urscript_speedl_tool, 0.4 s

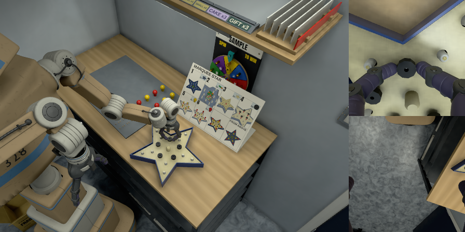R -244 755 364, 0 100 0, 41 0 91, 126, tips 0 -74 146, 0 74 147. L -10 1109 767, 0 100 0, 98 0 -22, 22, tips 0 19 146, 0 -19 147. Base. Camera 1158, 1 77 64, 100 -1 0

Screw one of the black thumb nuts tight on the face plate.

speedl(in_tool([0.000, 0.000, 0.000, 0.00, 0.00, 0.00]), a=5) # right
rq_move(0) # right
set_thumb([0.000, 0.000, 0.000]) # right
set_index([0.000, 0.000, 0.000]) # right
speedl(in_tool([-0.001, -0.001, 0.007, 0.00, -0.01, 0.81]), a=5) # left
rq_move(247) # left
set_thumb([0.000, -0.020, -0.008]) # left
set_index([0.000, 0.030, -0.011]) # left
set_base([0.000, 0.000, 0.000])
